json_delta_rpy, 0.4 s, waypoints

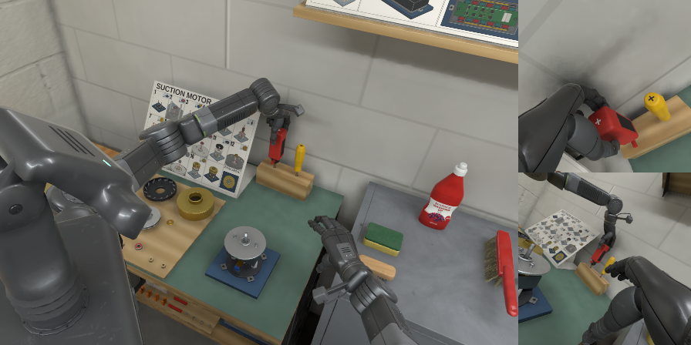R 515 163 152, 5 65 -76, 17 75 64, 96, tips 15 -12 123, 21 106 124, 4 106 125, -13 107 122, -28 104 102. L 610 568 200, 1 1 -100, -79 -61 -1, 49, tips 15 -14 125, 23 -80 126, 6 -76 126, -10 -40 67, -21 -39 60. Base. Camera 94 -280 868, 36 67 -64, 90 -42 7

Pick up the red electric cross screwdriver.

{"right": {"position": {"x": 0.1, "y": 0.0, "z": 0.1}, "thumb": {"thumb_x": 0.0, "thumb_y": 0.1, "thumb_z": 0.0}, "ring": {"ring_x": 0.0, "ring_y": -0.1, "ring_z": 0.0}}, "left": {"position": {"x": 0.4, "y": -1.3, "z": 0.1}, "rotation": {"roll": -0.7, "pitch": 0.5, "yaw": -0.9}, "grip": 0.37, "thumb": {"thumb_x": 0.0, "thumb_y": -5.0, "thumb_z": 0.0}, "index": {"index_x": 0.0, "index_y": 8.2, "index_z": 0.0}, "middle": {"middle_x": 0.0, "middle_y": 9.9, "middle_z": 0.1}, "ring": {"ring_x": -0.1, "ring_y": 0.6, "ring_z": -0.4}, "little": {"little_x": 0.4, "little_y": -0.7, "little_z": 0.1}}, "base": {"forward": -0.1, "left": -0.2, "turn_left": 0.0}}
